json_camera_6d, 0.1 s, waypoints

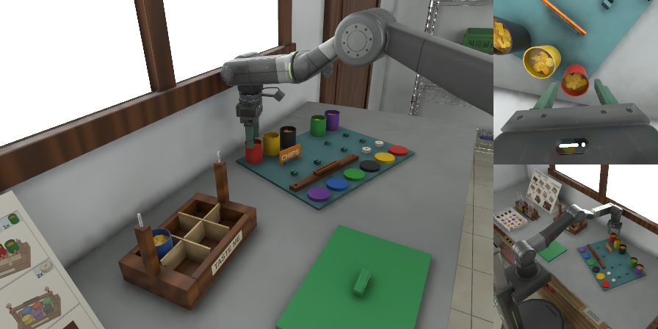R 20 -81 1065, 5 88 48, -23 47 -85, 72. Base. Camera 526, -5 -88 -48
{"arm": {"position": [0.020, -0.081, 1.065], "rotation": [0.972, 0.064, -0.228, -0.231, 0.475, -0.849], "gripper": 0.072}, "base": [0.000, 0.000, 0.000]}

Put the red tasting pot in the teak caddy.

{"arm": {"position": [0.021, -0.067, 1.073], "rotation": [0.968, 0.073, -0.239, -0.244, 0.478, -0.844], "gripper": 0.072}, "base": [0.000, 0.000, 0.000]}
